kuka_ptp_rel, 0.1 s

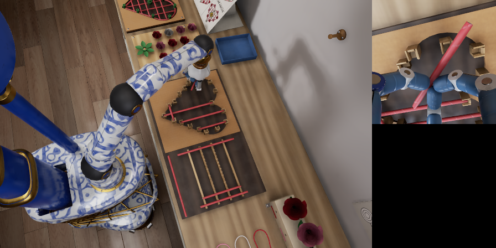R joints -28 29 -2 74 0 77 69, 524 235 72, 1 -1 -100, 74 -67 1, 4, tips 0 -14 132, 7 4 133, -7 4 133. Torso joints 286. Base. Camera 258 -270 1092, 15 31 -94, 95 -29 6

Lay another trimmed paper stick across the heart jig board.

PTP_REL {A1 -0.84, A2 -0.05, A3 -1.18, A4 0.04, A5 0.81, A6 -0.19, A7 6.41}
GRIP(0.0)
